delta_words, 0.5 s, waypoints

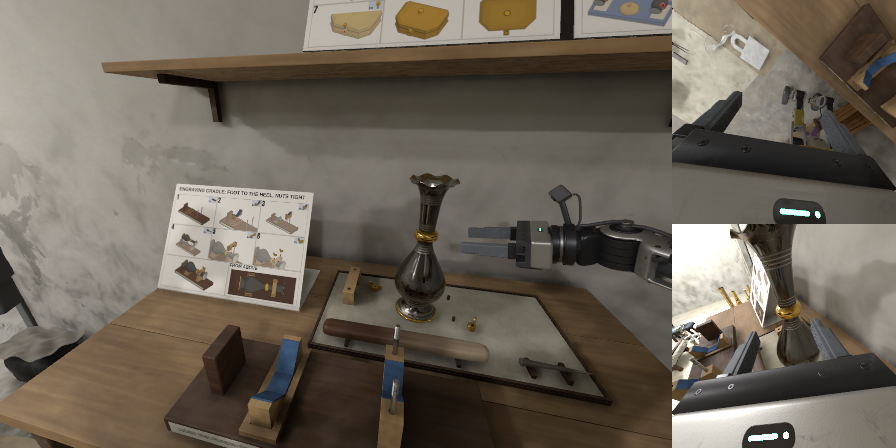R 268 235 478, -82 20 53, 54 1 84, 72. L -358 155 185, 0 100 0, 98 0 19, 110. Base. Camera 463, 0 39 92, 100 0 0

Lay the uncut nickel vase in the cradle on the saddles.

R left 8 down 31 away 22 tipaway 3 ccw 4 tipleft 4 L right 0 tipaway 0 B500500500
